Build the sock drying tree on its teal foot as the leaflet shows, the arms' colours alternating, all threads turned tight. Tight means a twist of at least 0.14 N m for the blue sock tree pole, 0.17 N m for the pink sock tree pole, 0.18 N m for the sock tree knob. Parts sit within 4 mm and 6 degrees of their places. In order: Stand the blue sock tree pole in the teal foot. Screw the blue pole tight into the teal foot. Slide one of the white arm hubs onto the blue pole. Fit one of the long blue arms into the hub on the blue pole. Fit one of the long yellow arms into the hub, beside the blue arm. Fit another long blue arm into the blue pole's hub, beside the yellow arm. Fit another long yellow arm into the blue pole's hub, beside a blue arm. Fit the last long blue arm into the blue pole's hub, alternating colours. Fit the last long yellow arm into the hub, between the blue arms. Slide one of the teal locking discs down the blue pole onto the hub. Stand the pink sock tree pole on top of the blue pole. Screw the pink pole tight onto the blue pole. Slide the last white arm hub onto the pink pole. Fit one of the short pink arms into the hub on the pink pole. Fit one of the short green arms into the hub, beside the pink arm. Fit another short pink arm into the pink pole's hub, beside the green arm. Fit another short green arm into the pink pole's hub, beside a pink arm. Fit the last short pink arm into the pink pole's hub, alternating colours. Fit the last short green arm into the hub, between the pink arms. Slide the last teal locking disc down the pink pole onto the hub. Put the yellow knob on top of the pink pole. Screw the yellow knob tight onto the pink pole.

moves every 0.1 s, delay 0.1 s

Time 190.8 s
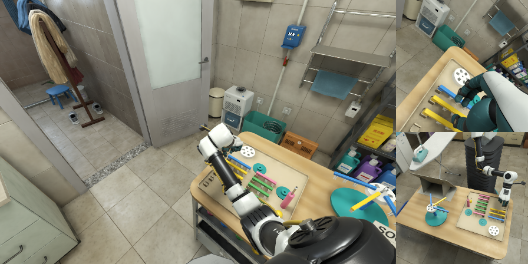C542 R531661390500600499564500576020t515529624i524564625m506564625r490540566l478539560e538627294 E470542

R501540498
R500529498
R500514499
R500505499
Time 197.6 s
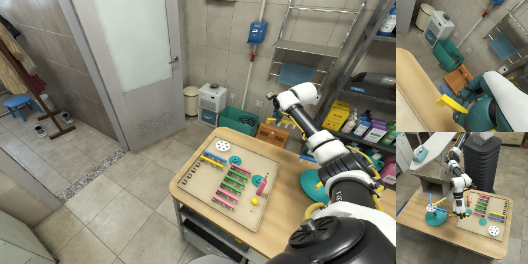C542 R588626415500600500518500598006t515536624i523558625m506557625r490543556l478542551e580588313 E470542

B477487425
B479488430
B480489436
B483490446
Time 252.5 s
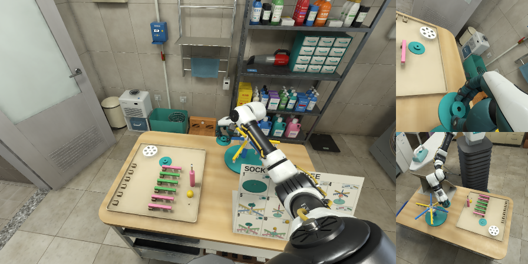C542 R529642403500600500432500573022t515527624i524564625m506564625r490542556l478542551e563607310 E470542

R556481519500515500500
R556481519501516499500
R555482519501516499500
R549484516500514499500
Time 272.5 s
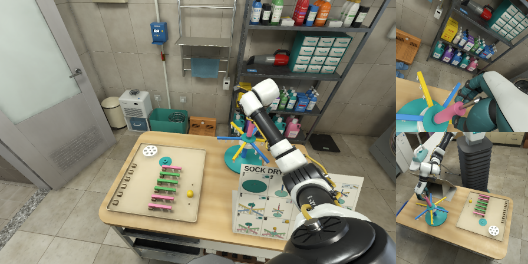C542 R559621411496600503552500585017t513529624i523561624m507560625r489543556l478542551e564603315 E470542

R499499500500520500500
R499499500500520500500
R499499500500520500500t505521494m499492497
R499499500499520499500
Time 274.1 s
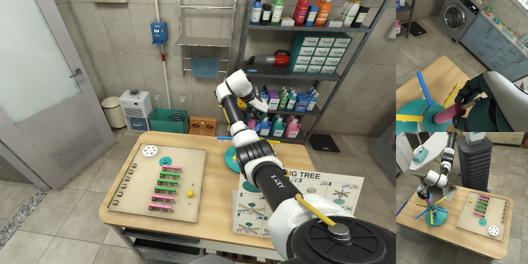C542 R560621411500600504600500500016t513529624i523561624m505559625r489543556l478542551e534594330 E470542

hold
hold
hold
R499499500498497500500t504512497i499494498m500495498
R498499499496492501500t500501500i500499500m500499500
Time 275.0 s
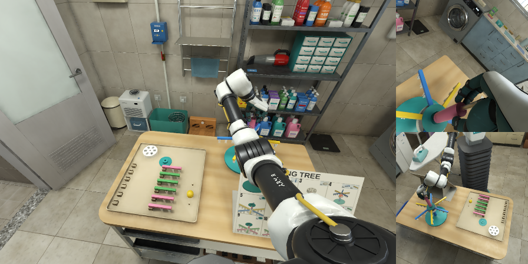C542 R559621411500600500599500513022t513526624i523563625m505562625r489543556l478542551e535594329 E470542

R500497497500445501500
R500497497500442500500t501500500m500503500r500499502l500499501
R500497498500441501500t501501500i500501500m501503500r500499504l501498503
R499498499500441501500t502501500i500502501l501497504
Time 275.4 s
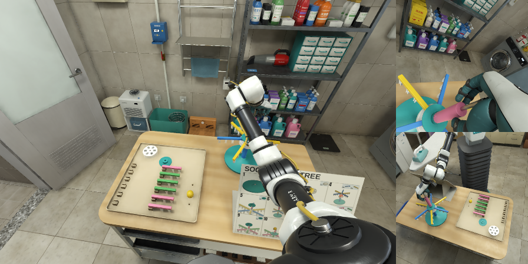C542 R559621411500600500567500574026t513524624i523565625m505565625r490542556l478542551e554604318 E470542

R499498499500442501500r500499506l501499505
R498498498500445501500m500501500
R499497499500447501500i500501500r500499505l501499502
R499496499500450502500r500500502l500500502
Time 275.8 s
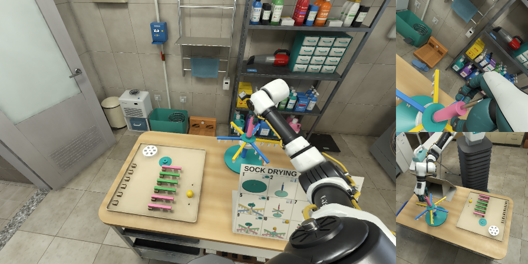C542 R558621410501600499489501599028t515525624i523567626m506568625r490541564l479539557e579593311 E470542

R500497500500453502500r500500502l500500502
R501497500500456501500
R500498500500458501500
R500498500500459501500
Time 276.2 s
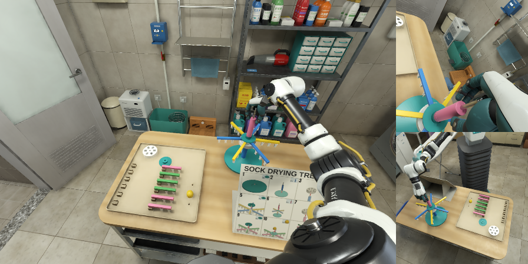C542 R559621411501600499439501579028t515525624i523568626m506568625r490540566l478539559e578588315 E470542

R498497499500465501500
R497497498500479501500
hold
hold
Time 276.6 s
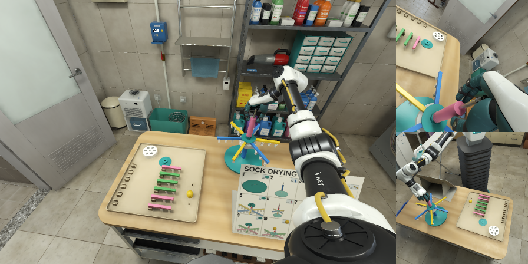C542 R559621411499600499411500545028t515525624i523568626m506568625r490540566l479539559e567583325 E470542

hold
R500498497
Rt500504500i500495500m500495500
Rt500505500
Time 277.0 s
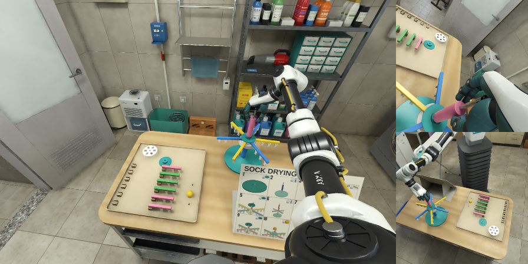C542 R559621411500600499411500545028t515525624i523568626m506568625r490540566l479539559e566583326 E470542

R500498497501501500500i500495500m500495500
R500498497501502500500i500498499m500499499
R500498497500503500500t501511497i499495498m500496498r500500498l500500499
R500498498500510499500t502518494i499491497m500492496r500500497l501500497
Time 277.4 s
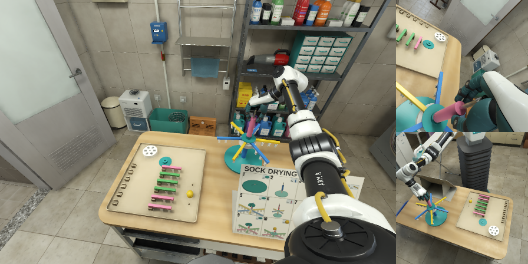C542 R559621411500600500411500546020t515528625i524564626m506563625r490540566l479539559e568584324 E470542

R500498498500518499500
R500498498500529500500t502516495i499490497m500492497r500500497l501501497
R500498498500538500500r500500497
R499498498501543500500l500500498
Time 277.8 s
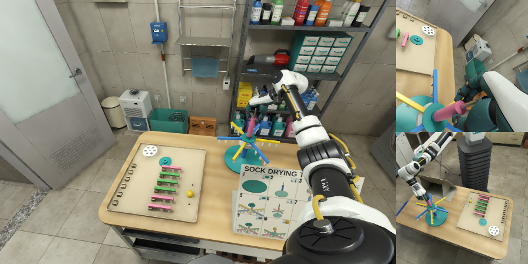C542 R559621411500600499423501564017t515530624i524563625m506562624r490540563l479539556e574586319 E470542

R499498498501544500500t503515496i498491498m499493498r500500497l500500498
R499498498501544500500t503514496i498492498l500501498
R499498499500547500500t503513496m499494498r500501497l500501498
R498499499500553500500t502512497i498493498m500495498l500501498
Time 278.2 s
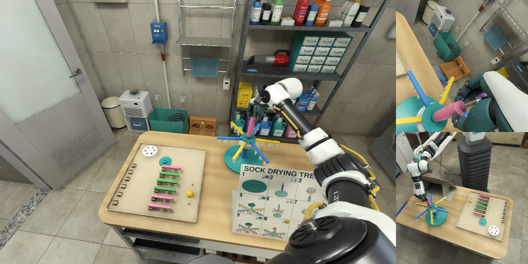C542 R559621411500600500477500597017t515530624i524563625m506562625r490540559l479540553e580592310 E470542

R499499499500559500500t502511497m500496498r500501498
R499499499500562500500t502510497i499494498r500501498l500501499
R499499499500562500500
R498499499499562499500m500497499r500501499
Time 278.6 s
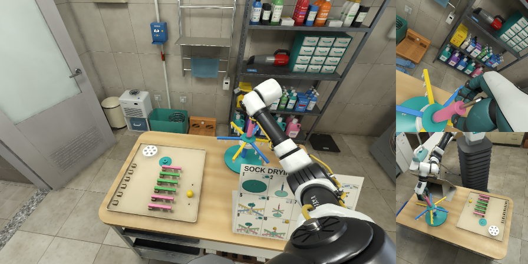C542 R559621411499600500543500590018t515529624i524563625m506561624r490541557l478541551e565602314 E470542

R498499499499560499500t502512497r500501499
R498498499499555499500t502514497
R499498499499550499500
R499498499499536499500
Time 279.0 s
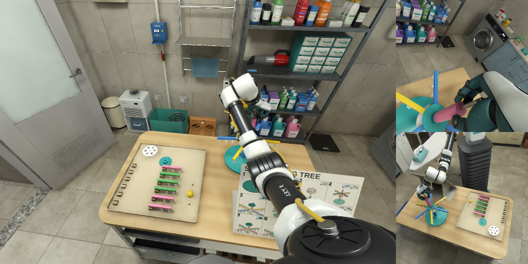C542 R560621411499600501594500534018t514529624i524562625m506561625r490543556l478542551e541600325 E470542

R499498499499518499500t504512497
Rt505511497
Rt505510497i499496499
hold
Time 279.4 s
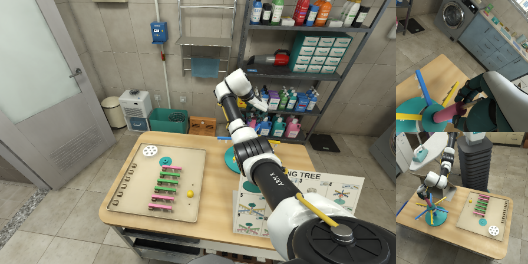C542 R559621411501600500600499502018t513529624i524562625m506562625r490543556l478542551e533592331 E470542

R499498499500499501500t503507498i499497499m500498499
R499498499500496501500t500502500i500499500m500499500
R499498499500489501500t499499500i500501500m500502500
R499499499500474501500t500497500i500503500m500504500
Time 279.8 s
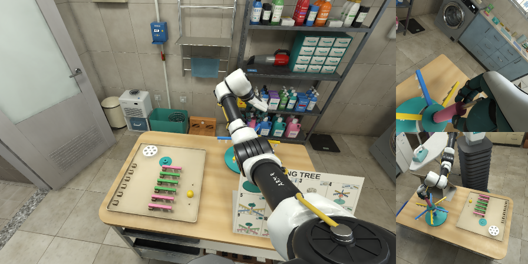C542 R559621411500600500600500503019t514528624i523563625m506562625r490543556l478542551e533592331 E470542

R500499498500460500500t500497500i500503500m500504500
R500499497499451500500
R500498497500446500500i500502500m500502500r500499502l500499501
R500497498500445501500t501500500r500498506l500500503
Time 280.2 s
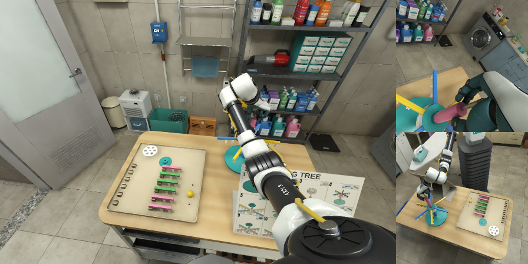C542 R559621410500600500588500547026t513525624i524566625m506566625r490543556l478542551e544602323 E470542

R499498498500444501500r500499505l500499503
R499498499500443501500i500501500m500501500r500499503l501498505
R498498499500444501500r500500502l501498504
R499497499500446501500t501500500r500500502l500500503
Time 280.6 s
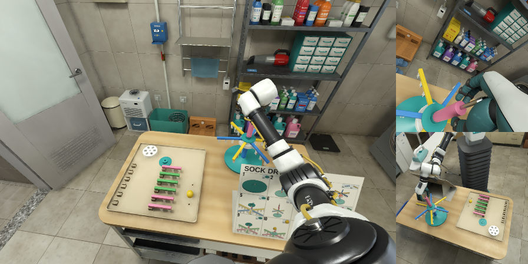C542 R559621411501600500534500594027t514525624i524567625m506568625r490541561l478540555e567602313 E470542

R499497499500450501500r500500502l500500502
R499497499500453501500r500500502
R500497500500454501500r500500502
R500497500500455502500r500500502l501500501
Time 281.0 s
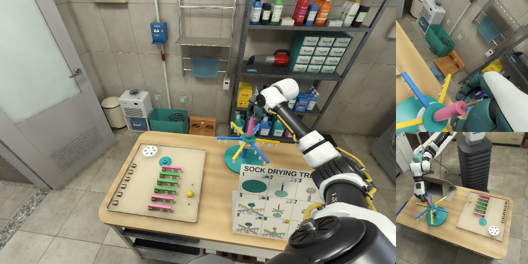C542 R558621410501600499467501594028t515525624i524568625m506568625r490541564l478539558e581590311 E470542

R500498500500457502500
R499499499500459501500
R498498499500465500500
R497497498500479500500
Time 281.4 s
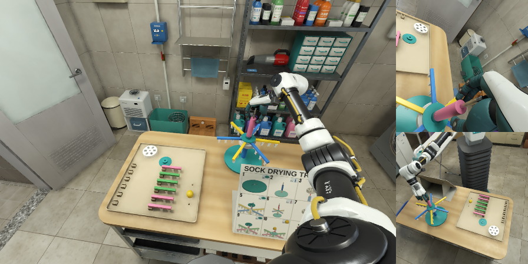C542 R559621411500600500421500561028t515525624i524568625m506568625r490541565l479539559e573586320 E470542

R498497497500491500500
hold
hold
hold
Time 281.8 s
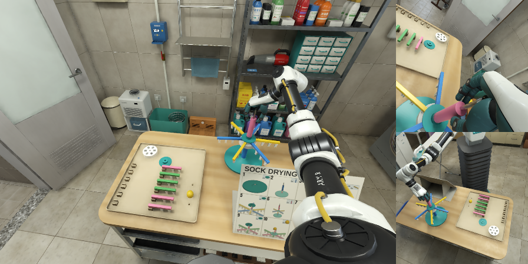C542 R559621410500600499410500544028t515525624i524568625m506568625r490541566l479539559e567583325 E470542

hold
R499498499
R499498499
R499498499
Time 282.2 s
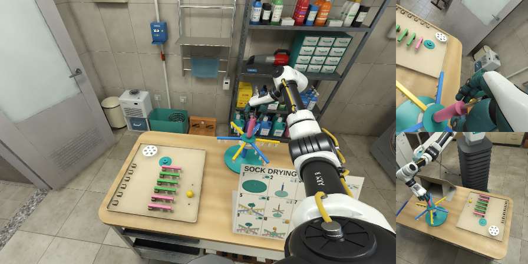C542 R559621411500600500411500545028t515525624i524568625m506568625r490541566l479539559e567583325 E470542

hold
hold
hold
R500498497t500505500i500495500m500496500
R500498497500501500500
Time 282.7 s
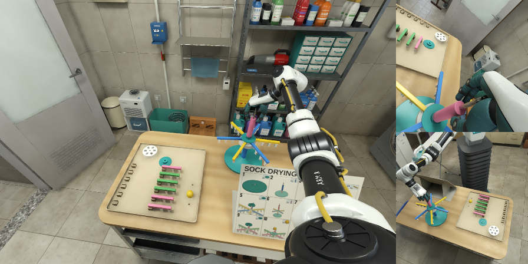C542 R559621411500600500411500545028t515525624i524568625m506568625r490541566l479539559e566583326 E470542

R500498497500502500500i500495500m500496500
R499498497501504500500t500504499i500498499m500499499
R500498498501511500500t501513496i499494498m500495498r500500498l500500498
R500498498500519500500t502522492i498490496m500492496r500500497
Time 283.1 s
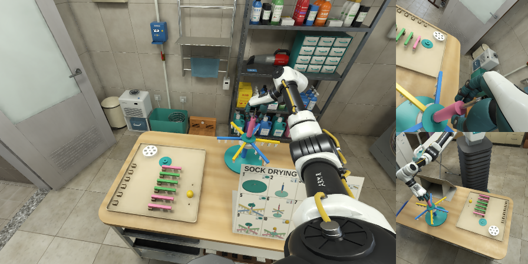C542 R559621411500600500412500548020t515529624i524564625m506564624r490541565l479539559e568584324 E470542

R500498498500530500500t503520493l500500497
R500498498500538499500t503520494i498489497m500492498r500500497
R499497498500543500500t503515496i499491498m500495499r500500497l501501498
R498497498501544500500t503514496r500500497l501501498
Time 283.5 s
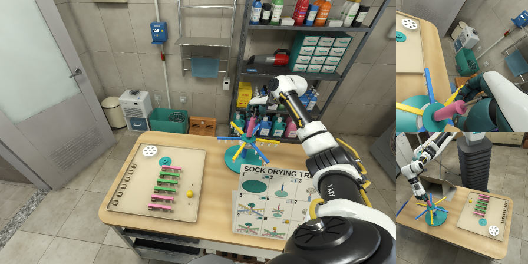C542 R559621411501600499439501579017t514531624i524564625m506562624r490541562l479539556e577588316 E470542

R498498499501544500500r500500497l500501498
R498498499500547500500l500500498
R498498499500554500500t503513496i498492498r500501497l500500498
R499498499500560500500t503512497i498493498m500496498l500501498
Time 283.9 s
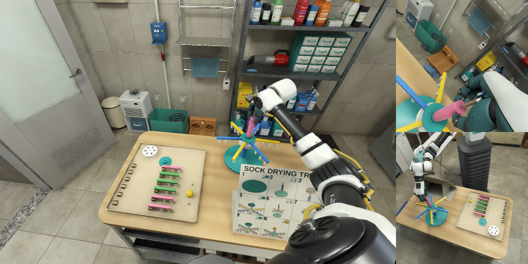C542 R559621411500600500495500600017t515531624i524564625m506562624r491541558l479540553e580593310 E470542

R499498500500562500500t503511497m500497499
R499498500500563500500t502511497i499494498r499501499l500501499
R498498500499562499500t502511497m500498499
R498498499499561499500i500496499m500499499r499502499
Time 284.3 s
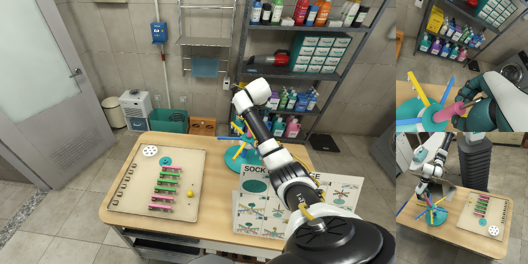C542 R560621411499600501569500572018t514529624i523563625m506561624r490542556l478542551e558604317 E470542

R498498499499555499500
R499498499499550499500t505513497i499496499
R499497499499534499500
R499497499499517499500
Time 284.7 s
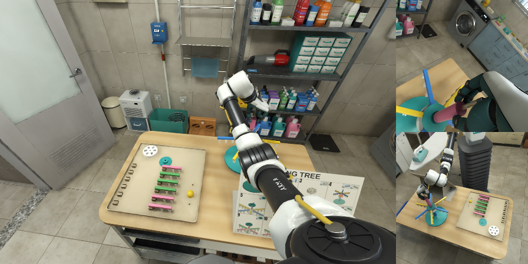C542 R560621411500600501600500510018t513529624i524562625m506562624r490543556l478542551e536596328 E470542

hold
Rt506512497m499497499
hold
R499497499500499501500t504507498i500497499m500498499
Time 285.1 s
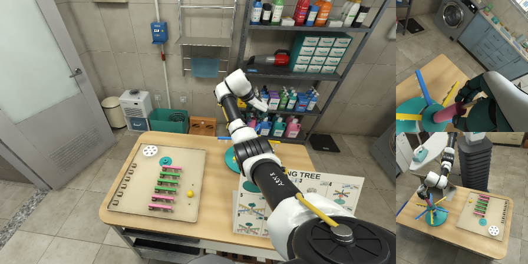C542 R559621411501600500600499502018t514529624i523563625m506562624r490543556l478542551e533592331 E470542

R499498499500496501500t500501500i500499500m501500500
R499498499500488501500t499498500i500502500m501502500
R499498499499473500500t500497500i500504500m500504500
R499498498499459500500
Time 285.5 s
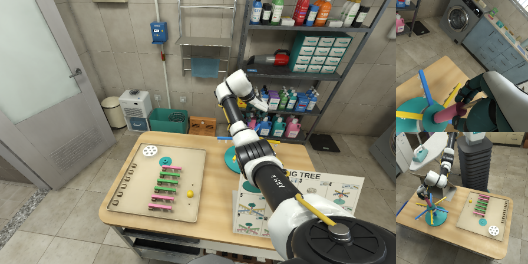C542 R559621411500600501598500518023t513526624i523565625m506564624r490543556l478542551e536596328 E470542

R500498497499450500500
R500498497500446501500t500499500r500499501l500499501
R500498498500444501500r500499502
R499498498500443501500l500500502
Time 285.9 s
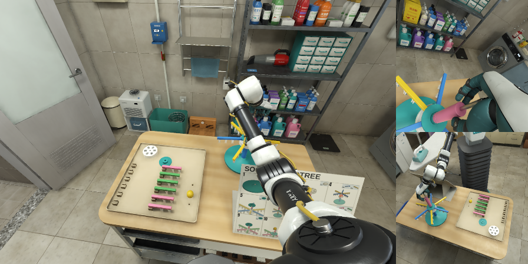C542 R559621411500600500572500570026t513525624i524567625m506566624r490543556l478541552e549604320 E470542

R498498499500443501500t501500500i500501500m500501501r500499504l501498503
R498498499500444501500l501498503
R498498499500447501500t501500500m500501501r500500504l501499503
R499497498500449501500m500501500r500500504l501499503
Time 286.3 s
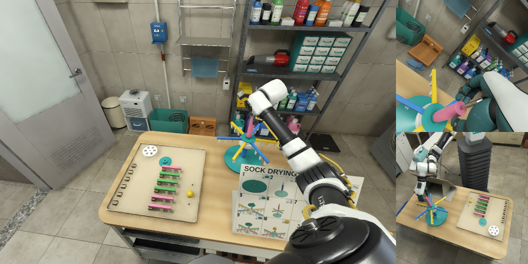C542 R559621411501600500505500600027t514525624i524568625m506567625r490541561l478539555e573598312 E470542

R499497499500452501500t501500500
R500498499500454501500r500500502l500500502
R500498500499455501500r500500502
R500498500499457501500l500500501
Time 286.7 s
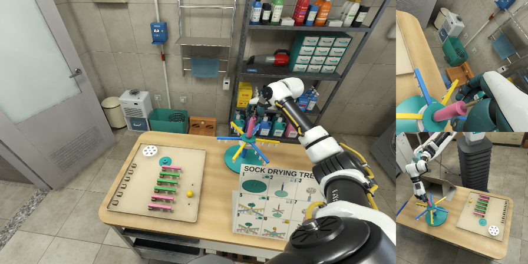C542 R559621410501600500445501584028t515525624i524568625m506568625r490541564l479539558e581589312 E470542

R499498500500459501500r500499501
R498498498500466501500r500499501
R497498497500480501500
hold
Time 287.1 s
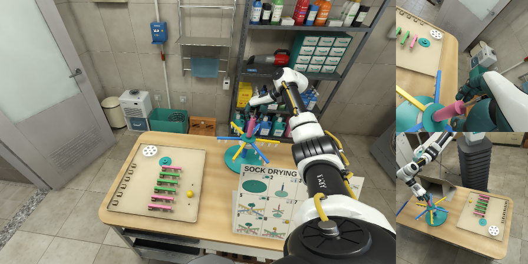C542 R559621411500600499412500547028t515525624i524568625m506568625r490540566l478539559e569585323 E470542

hold
hold
hold
hold
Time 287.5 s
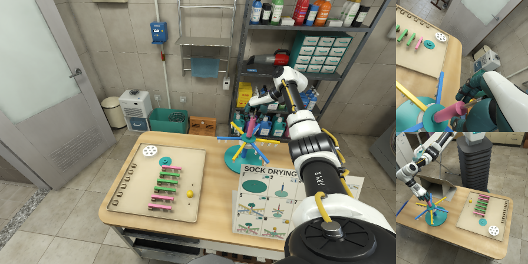C542 R559621411500600499411500545028t515525624i524568625m506568625r490540566l478539559e567583325 E470542

R499498499t500505500i500495500m500496500
R500497499
R500497499501501500500t500505500i500495500m500496500
R500498498501504500500t500504499i500498500m500499500
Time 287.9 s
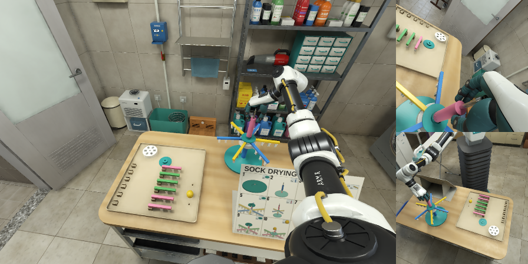C542 R559621411500600499411500545021t515528625i524564626m506564625r490540566l478539559e567583325 E470542

R500498498500511499500t501513496i499494498m500496498r500500498l500501498
R500498498500519499500t502521493i498491497m500493497r500500497l501501497
R500498498500530500500t502517495r500500497
R499498498501539500500t502517495i498490497r500500497l501501498
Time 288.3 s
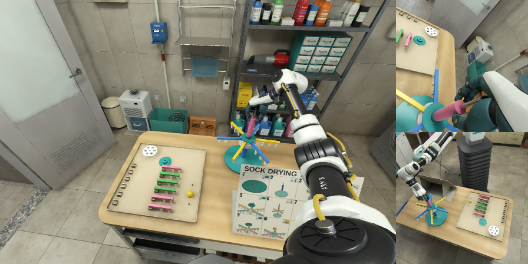C542 R559621411501600499420501560017t515531624i524564625m506562624r490540564l479539557e571586322 E470542

R499498498501543500500t502515495r500500497l501500498
R498498499501545500500t502514496m500495499r500500497l500500498
R498498499500545501500i499491497r500500497l500500498
R498498500500549501500t502513496m500496498l500500498
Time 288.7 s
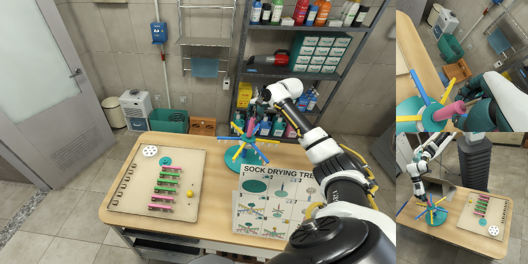C542 R559621411501600500465500594017t514530624i524564625m506562624r490540560l479540554e581589312 E470542

R499498500500555500500t502513497i499493498m500497499r500501497l500501498
R499498500500561500500t503512497
R498498500500562499500t503512497i499495499l500501499
R498498500499562499500t503512497m499498499r500501499l500501499
